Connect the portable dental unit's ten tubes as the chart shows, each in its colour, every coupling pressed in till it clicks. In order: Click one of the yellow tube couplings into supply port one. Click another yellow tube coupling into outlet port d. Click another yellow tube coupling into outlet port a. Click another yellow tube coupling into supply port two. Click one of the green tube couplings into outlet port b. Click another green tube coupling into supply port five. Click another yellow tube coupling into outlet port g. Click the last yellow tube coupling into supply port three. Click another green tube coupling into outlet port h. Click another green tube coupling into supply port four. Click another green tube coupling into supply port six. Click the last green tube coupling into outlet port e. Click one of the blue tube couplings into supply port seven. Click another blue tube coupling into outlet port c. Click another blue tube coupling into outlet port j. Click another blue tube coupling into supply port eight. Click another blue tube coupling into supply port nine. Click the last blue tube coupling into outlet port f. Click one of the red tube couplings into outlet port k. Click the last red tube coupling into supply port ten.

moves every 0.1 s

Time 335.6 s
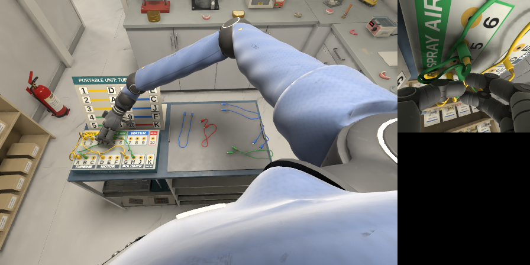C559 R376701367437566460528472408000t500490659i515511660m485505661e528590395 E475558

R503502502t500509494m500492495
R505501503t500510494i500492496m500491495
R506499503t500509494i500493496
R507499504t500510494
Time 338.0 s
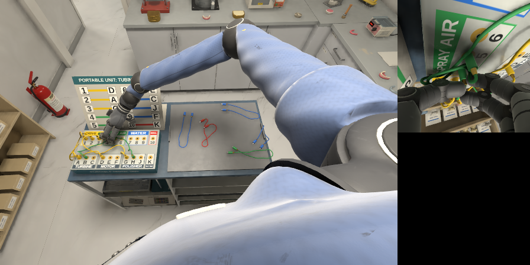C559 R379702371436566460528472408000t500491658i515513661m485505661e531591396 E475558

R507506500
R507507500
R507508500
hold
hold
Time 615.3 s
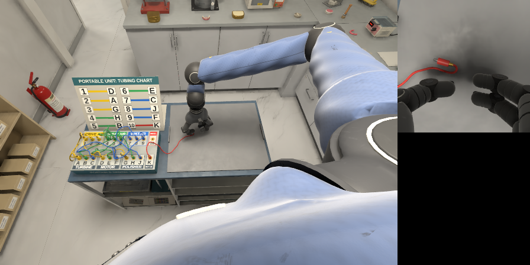C559 R494712385501600501594499533024t500476658i515522659m485523660e594590388 E475558

R500499499500535500500t500500501i500501501m500500501
R500498499500535500500
R500499499501534500500i500501501e499497501
R499499500501534500500e496489505
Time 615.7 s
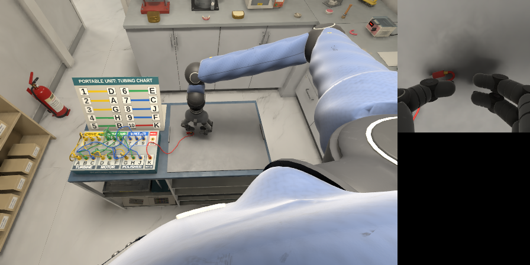C559 R494713385501600501598499480024t500476658i515523660m485523660e594590388 E475558

R499498500500535500500
R499498499500535500500
R500498499501534500500
R500499499501534500500
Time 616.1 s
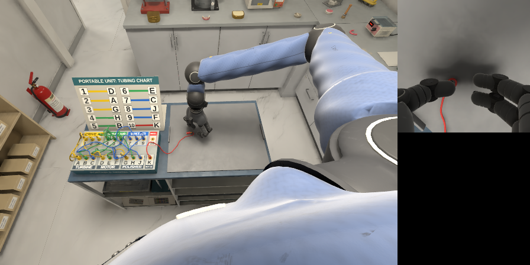C559 R494712386501600501574500433024t500476659i515523660m485523660e595591388 E475558

R500499499500535500500e501502499
R500498500500535500500e497491504
R499498500500534500500
R499498499500534500500e500501499
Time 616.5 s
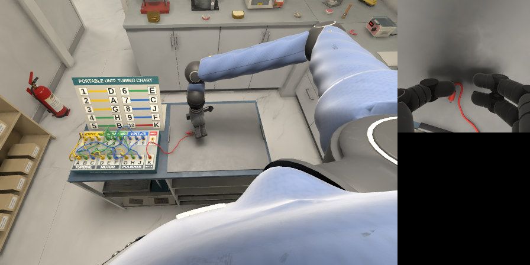C559 R494712386501600500529500404024t500476659i515523660m485523660e595589388 E475558

R500499499501535499500
R500498500501535500500
R500499499500534500500e503502498
R500499499500534500500e497490504
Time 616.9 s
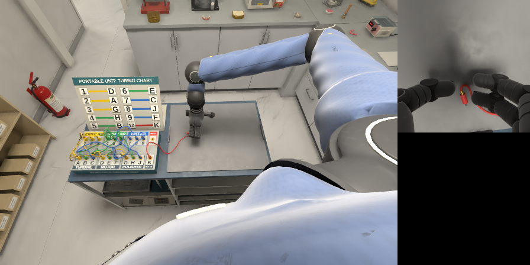C559 R494712386501600500476500403024t500476659i515523660m485523660e595591388 E475558

R499498500501535500500
R499498500501535500500
R499498499500535500500e502504498
R500499499500534500500
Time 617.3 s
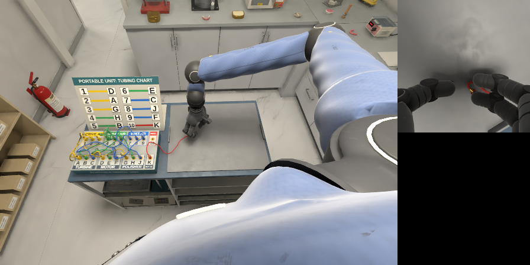C559 R494712387501600500429501429024t500476659i515523660m485523660e594590388 E475558

R500499500501534500500
R500499499501535500500e500499500
R499498499500535500500e497490504
R499498500500534500500
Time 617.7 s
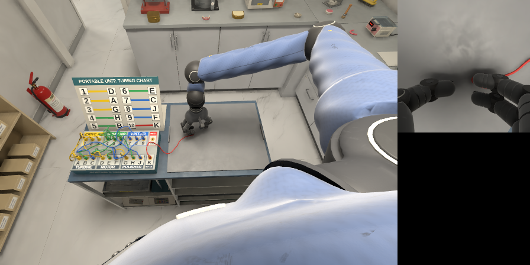C559 R494712387501600500403501476024t500476659i515523660m485523660e594589388 E475558

R500499499500534500500
R500499499501535500500e502504498
R500498500501535500500
R499498500500534500500
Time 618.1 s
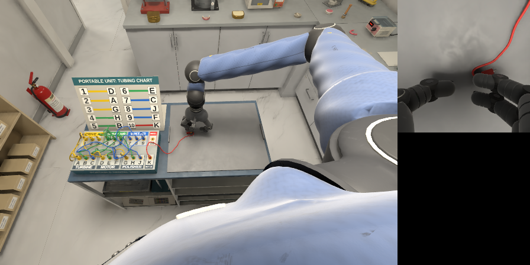C559 R494712387501600500404501529024t500476659i515523660m485523660e595590388 E475558

R500499499500534500500e499494502
R499499499501535500500e498490504
R499498499501535500500
R500499499500534500500
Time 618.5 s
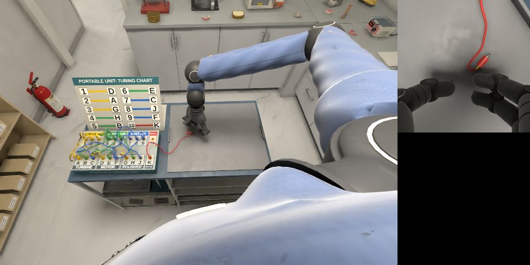C559 R494712387501600500433500574024t500476659i515523660m485523660e594589388 E475558

R500498500500534500500
R500498499501532500500e502504498
R500499499501529500500
R499500503500522500500
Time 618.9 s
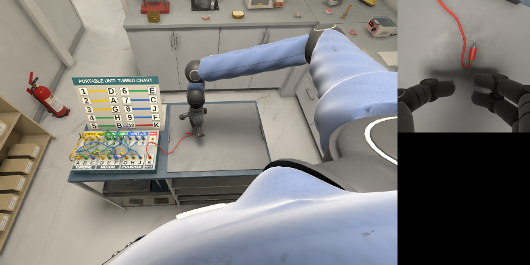C559 R494712388501600500474500596024t500476659i515523660m485523660e595591387 E475558

R499502505500514500500
R499501503500507500500
hold
hold
hold
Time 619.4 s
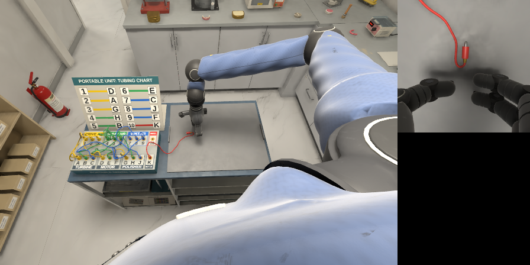C559 R494713389501600500483500598024t500476659i515523660m485523660e595592387 E475558

R494504497t500501500i500499500m500499500
R488510496t500505498i500496498m500496498
R485514496t500501500i500499500m500499500
R485515496t500505498i500496498m500496498
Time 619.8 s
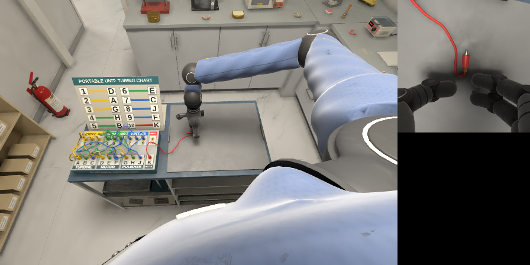C559 R490717389501600500483500598019t500479658i515520659m485520659e590596387 E475558

R491514497t500501501i500499501m500499501
R497511498t500502499i500498499m500498499
R500507499501500500500t500499501i500500501m500500501e499502499
R500504499t500502499i500498499m500498499
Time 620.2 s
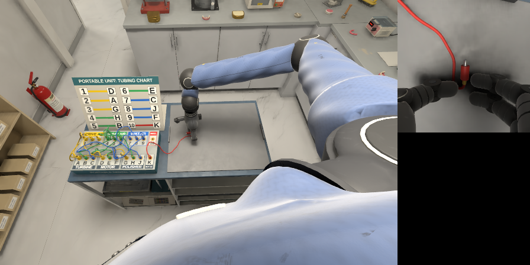C559 R488723388501600500483500598016t500480657i515519659m485519659e588599387 E475558

Rt500498501i500501501m500501501
Rt500501500i500499500m500499500
Rt500499502i500500501m500500501
Rt500499503
Rt500498503i500497501m500497501
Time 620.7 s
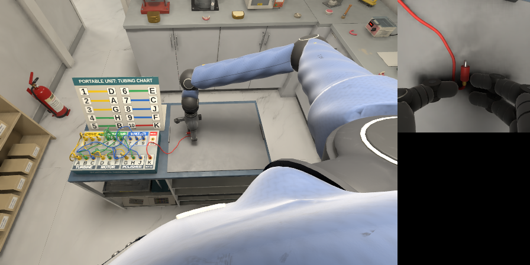C559 R488723388501600500482500598016t500480657i515519660m485519660e587599387 E475558

Rt500498502i500495500m500495500
Ri500495500m500495500
Ri500495500m500495500
Ri500498500m500495500
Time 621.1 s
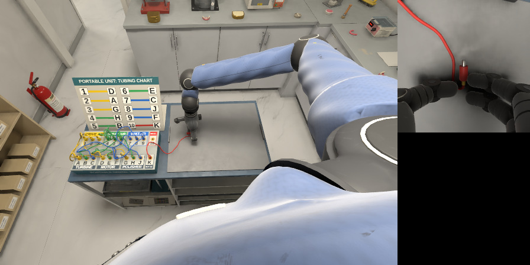C559 R487723389501600500482500598011t500480657i515514660m485513660e587599387 E475558

Ri500501500m500495500
Rm500495500
Ri500501500m500495500
Rm500495500
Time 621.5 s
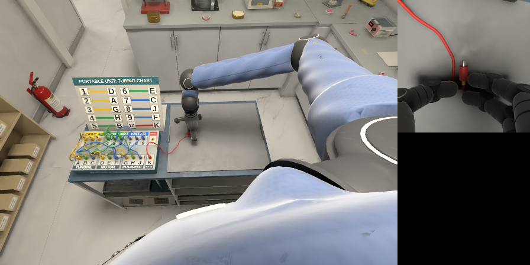C559 R487723389501600500483500598009t500480657i515515660m485507660e587599387 E475558

Rm500495500
Rt500503500i500497498m500498498
Rt500507498i500493497m500496497
Rt500512496i500490496m500494495
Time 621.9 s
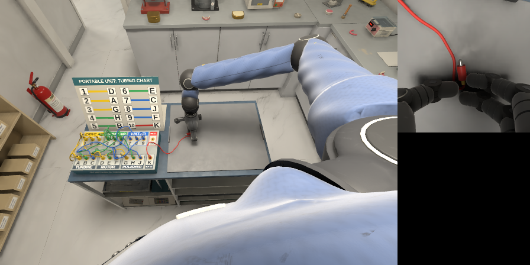C559 R488723388501600500482500598003t500482657i515511659m485503658e587599387 E475558

Rt500512495i500491496m500493496
Rt500511496i500493497
Rt500508497i500494498m500495498
Rt500508497i500494498m500495498
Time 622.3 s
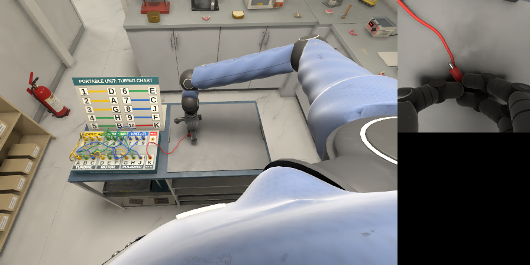C559 R488724388501600500483500598000t500488656i515507657m485499657e587599387 E475558

R500497499i500494498
R499495499t500506498i500495499m500496499
R499492499t500504499i500497500m500498500
R500489499t500502500i500498500m500499501
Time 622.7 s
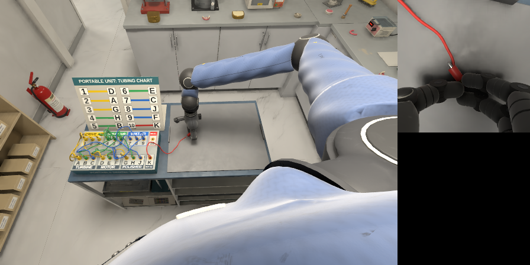C559 R487721388501600500483500598000t500489657i515506659m485500658e588598387 E475558

R500484499t500501501i500499501m500500501
R499481499t500501500i500499500
R499482498
R499486498
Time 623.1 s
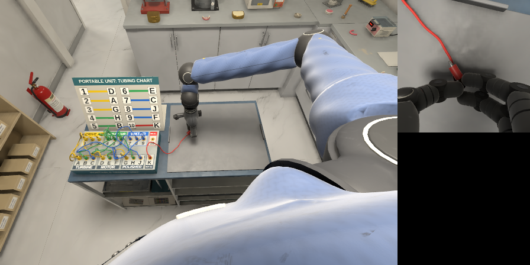C559 R487714388501600501483499598000t500488658i515506660m485501659e589595388 E475558

R499491499
hold
hold
hold
R496490494500497501500
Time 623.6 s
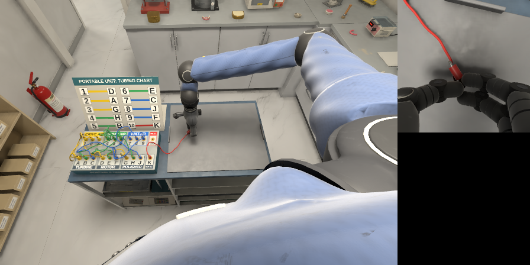C559 R487713388501600500483500598000t500488658i515506660m485501659e589595388 E475558

R492481489499492502500e503491503
R489478487499484505500e508490501
R488478486499477508500e515490498
R487477483499472509500e518490497
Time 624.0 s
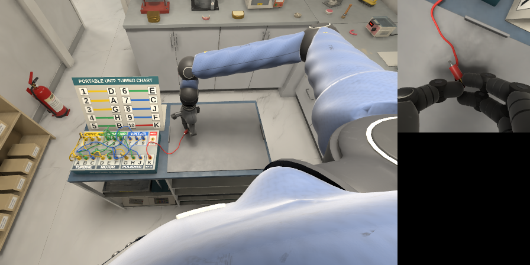C559 R483705383494600499460499592000t500488658i515506660m485501659e592590389 E475558

R485476482500470511500e518490496
R484477481501469512500e520493494
R483478480502469512500t500502499e519495494
R482480479503470512500i500498499m500499499e518497494
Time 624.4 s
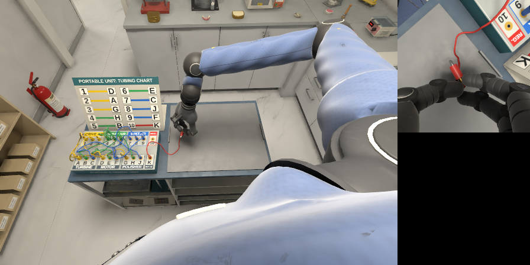C559 R476695375479598494424487563000t500488658i515506660m485501659e598587388 E475558

R482481479504470512500t500503499e517498494
R480482480506470513500t500503498m500498499e515499494
R478484481507471514500i500497499e512501494
R475487482508471514500t500501499i500499499m500499499e510503495
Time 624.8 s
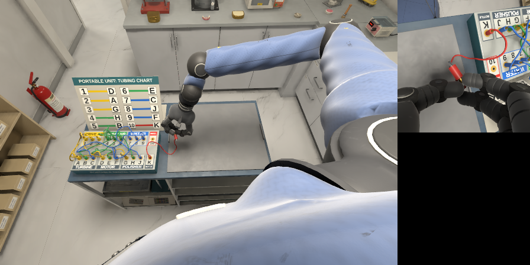C559 R467687366465593490408467522000t500489658i515506660m485501659e602586386 E475558

R473490484509472514500e505505496
R471493486510472514500i500499499e503507497
R470495488511473515500e501510496
R469498491512474515500m500499500e500512496
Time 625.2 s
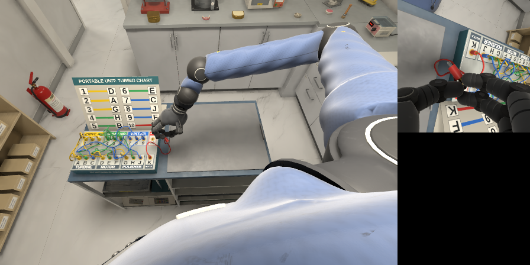C559 R454684360451586486417449476000t500489658i515506659m485501659e601589386 E475558

R468501494514474516500e498511497
R468504498515475516500
R469505504515476516500
R473509512516476516500
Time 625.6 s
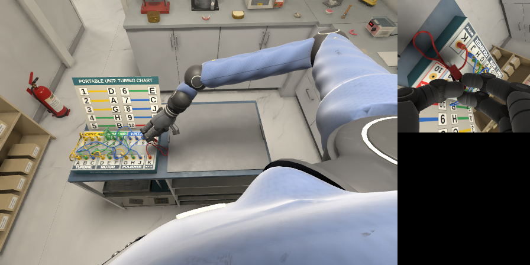C559 R440685360439577482448443436000t500489658i515506659m485501659e598594385 E475558

R477512517517478517500
R483516518517480516500
R488518516517483515500e501511495
R493520510513488511500e500510496
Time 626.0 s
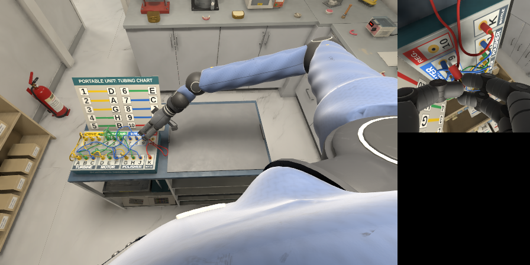C559 R431692367428566478485455412000t500489658i515506659m485501659e596599384 E475558

R497520505508493507500
R499513501504497504500
hold
hold
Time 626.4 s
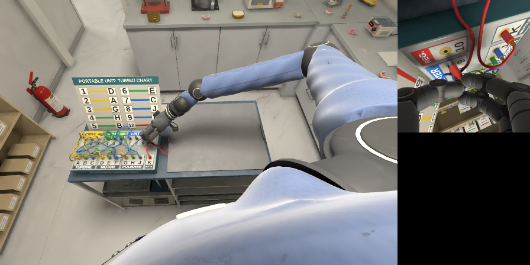C559 R430697369426563478494461408000t500489658i515506659m485501659e596602383 E475558

hold
R499499499
R500501499
R501505498
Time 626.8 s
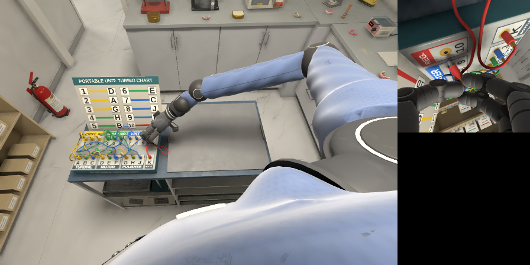C559 R431698369425563478494461408000t500489658i515506659m485501659e596602383 E475558

R501508498
R500508499
R500506499
R500505499
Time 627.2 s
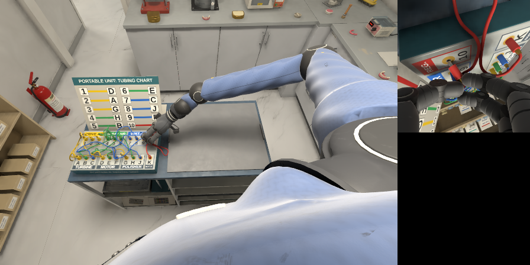C559 R431702369425563478494461408000t500489658i515506659m485501659e596604382 E475558

R500504498
R501502498
R502501500
R504500501
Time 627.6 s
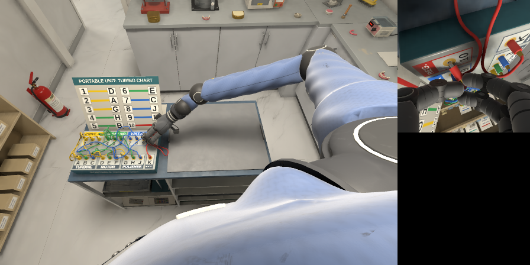C559 R431702369425563478494461408000t500489658i515507660m485501659e596605382 E475558

R506499502t500502499
R507498503i500497499
R508499503t500503499m500498499
R507500503t500503498i500495498
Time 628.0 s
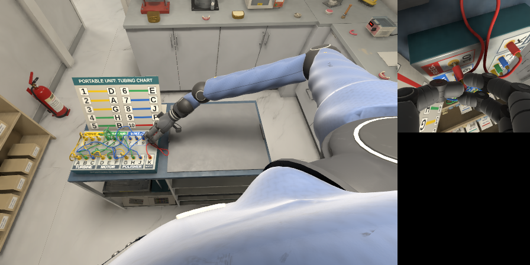C559 R434702371425563478494461408000t500489658i515509661m485501659e598604382 E475558

R505500502t500504498
R503500501i500494497m500497499
Rt500504497m500497498
hold
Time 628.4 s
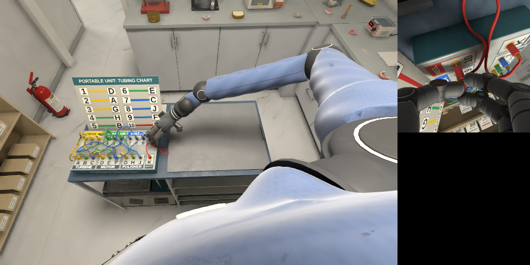C559 R435701371425563478494461408000t500489658i515509661m485500659e599603381 E475558

Rt500505497i500493496m500497498
R501501499
R501503500t500506496i500492495m500497498
R501504500
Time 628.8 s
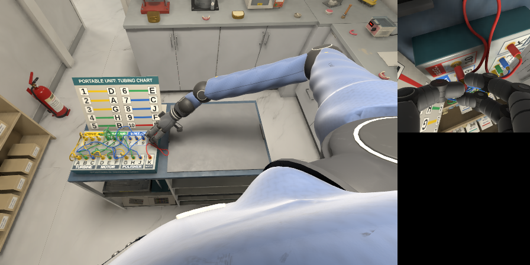C559 R435702371425563478494461408000t500490657i515510661m485499658e599603381 E475558

R501506499
R501508499t500506496i500490494m500496498
R501508500
R501508500
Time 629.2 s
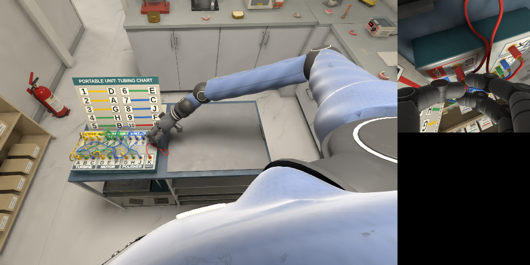C559 R435703372425563478494461408000t500491656i515511660m485499657e599604381 E475558

R501508500t500507497i500488495m500495498
Rt500507496i500488494
Ri500487494m500494497
Rt500507496
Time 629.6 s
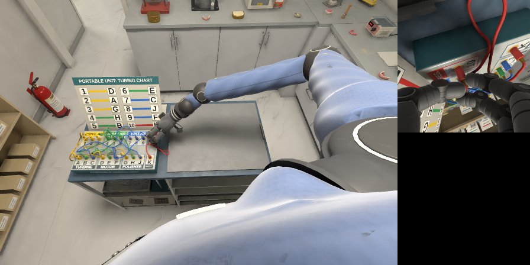C559 R435704372425563478494461408000t500491656i515511660m485499658e598604381 E475558

R502503499t500506496i500489494m500496497
R502501499t500498499i500497497m500506500
R501499499t500489502i500508499m500514501
R501498499t500485503i500512500m500521503e501496501
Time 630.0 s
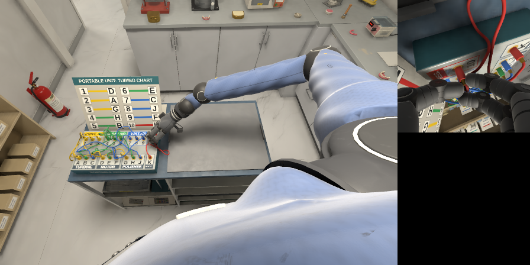C559 R435704372426563478494461408001t500486657i515513659m485505657e599604381 E475558

R501497499i500513501m500522504
R502496498i500508501m500520503
R503494499i500503500m500508501
R505491500t500499500m500501500
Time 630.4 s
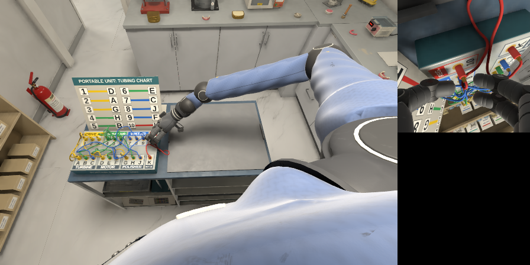C559 R436702372425563479494461408026t500476659i515523660m485526661e600603381 E475558

R506488501
R508485501m500497500
R509484502
R508486502m500499500
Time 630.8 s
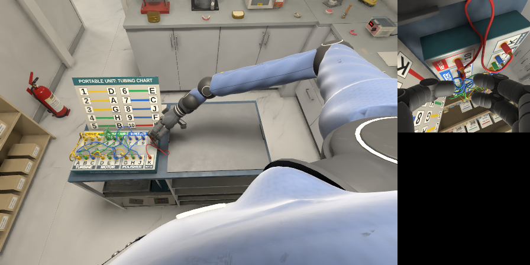C559 R440696373425563479493461408025t500476659i515523660m485523660e604599381 E475558

R504489500500499500500
R502495499
hold
hold
hold
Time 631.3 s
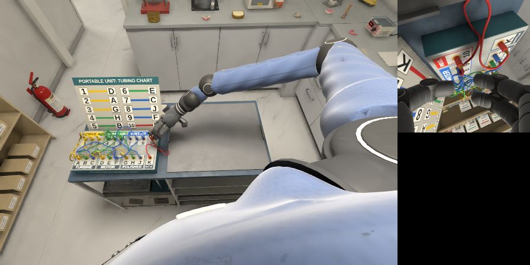C559 R441695373426563478494461408025t500476659i515523660m485523660e606597380 E475558

R496488496500502498500t500493500i500507500m500508500
R492478492499505495500t500490500i500510500m500510500
R487472488499510490500e487486512
R483470485498515485500i500505500e475484518
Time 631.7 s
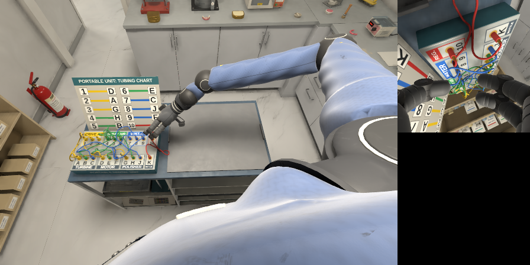C559 R438687370429568483483461410041t500467659i515531660m485531660e603594383 E475558

R478470480498519483500e459485522
R475472477500521483500e444491523
R475478478501521485500e434495521
R476484479501519487500
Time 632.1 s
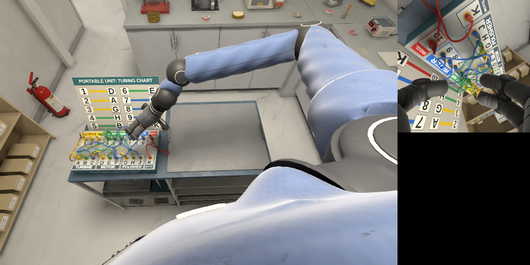C559 R429676362444583502449467421045t500466659i515533660m485533660e581590392 E475558

R477486480502517489500
R479489481503517490500
R480492481503516491500
R479492481503515491500
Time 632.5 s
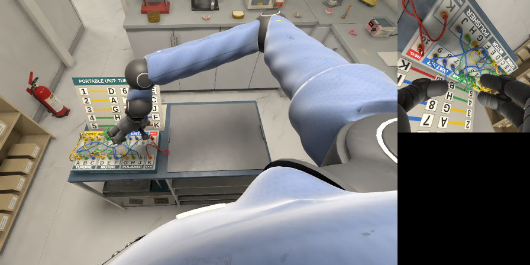C559 R421672355458589516427477436045t500466659i515533660m485533660e549585398 E475558

R480492483504515492500
R482493484505514493500e423478496
R483494484505514494500e423466493
R483494484504514495500e422449489
